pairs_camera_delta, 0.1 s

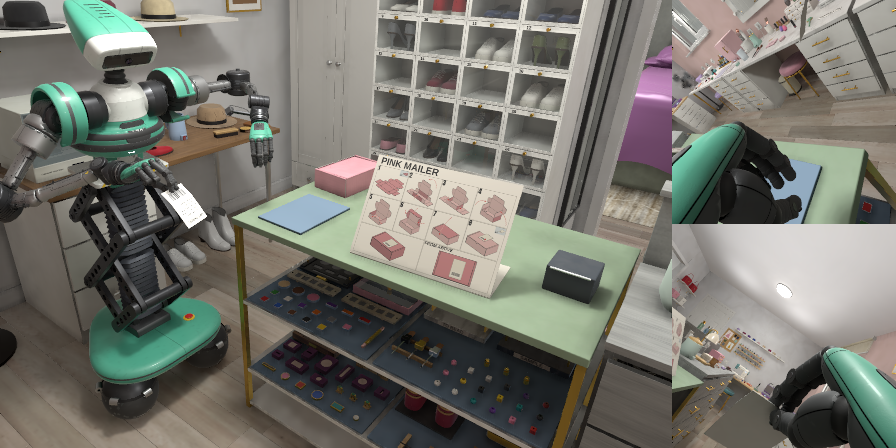R -434 -92 1358, 75 66 -8, 50 -65 -58, 0, tips 16 42 124, 24 53 125, 7 52 125, -10 43 56, -22 42 50. L -268 -208 1747, 1 96 27, -13 -27 95, 14, tips 15 -33 125, 21 -61 125, 4 -61 125, -12 -62 121, -28 -64 109. Base. Camera 1594, 3 -90 -44

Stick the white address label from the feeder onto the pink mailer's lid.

R: position x=+1 y=+0 z=+0 thumb thumb_x=+2 thumb_y=+17 thumb_z=-7 index index_x=-3 index_y=-10 index_z=-5 middle middle_x=-2 middle_y=-11 middle_z=-6 ring ring_x=+0 ring_y=-1 ring_z=+0 little little_x=+0 little_y=+0 little_z=+0 | L: position x=+1 y=+0 z=+0 rotation rx=+0.0 ry=+0.0 rz=+0.1 thumb thumb_x=+1 thumb_y=+1 thumb_z=-1 index index_x=+0 index_y=+0 index_z=+0 middle middle_x=+0 middle_y=+0 middle_z=+0 | base forward=-1 left=+28 turn_left=+0.1
